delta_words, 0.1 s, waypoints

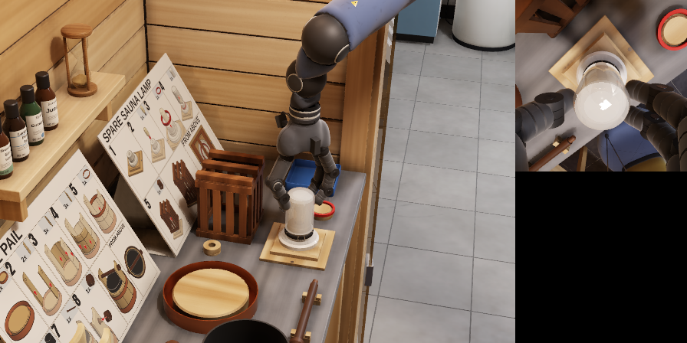R 103 935 1460, 0 100 -1, 86 0 51, 48, tips 0 -37 177, 15 34 178, -15 34 178. Base. Camera 1062, 1 52 86, 100 -2 0

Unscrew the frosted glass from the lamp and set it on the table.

R right 1 near 1 ccw 15 close 14t500516496i500489497m500489497 B500500500
